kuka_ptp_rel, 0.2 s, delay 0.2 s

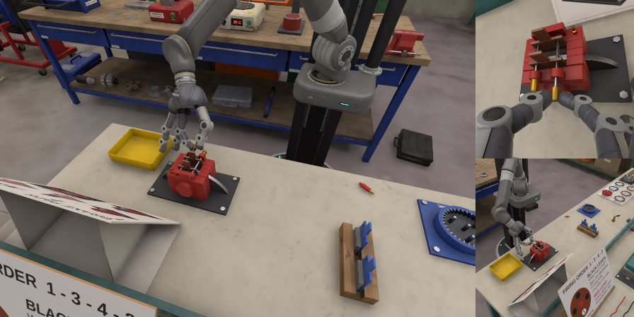R joints 40 31 -11 102 41 71 -14, 577 -305 108, 57 39 -73, 8 -90 -42, 6, tips 0 -15 175, 30 105 171, 0 14 178, -30 105 171. Torso joints 733. Base. Camera 1037 26 610, -64 -27 -72, -38 92 0

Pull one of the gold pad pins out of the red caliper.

PTP_REL {A1 1.20, A2 -0.91, A3 -0.31, A4 1.76, A5 -0.55, A6 0.54, A7 -1.75}
GRIP(0.0)
SET_index({index_x 0.0, index_y -2.2, index_z 1.0})
SET_ring({ring_x 0.0, ring_y -2.1, ring_z 1.0})
